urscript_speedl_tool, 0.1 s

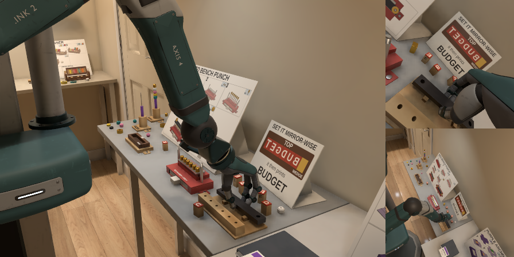R 99 447 759, 0 100 -1, 88 0 47, 19, tips 15 29 124, 21 62 126, 4 63 125. Base. Camera 474, -1 32 95, 100 3 0

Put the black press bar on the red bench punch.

speedl(in_tool([0.001, -0.003, -0.070, 0.00, 0.00, 0.00]), a=5)
rq_move(244)
set_thumb([0.000, 0.000, 0.000])
set_index([0.000, 0.000, 0.000])
set_middle([0.000, 0.000, 0.000])
set_base([0.000, 0.000, 0.00])
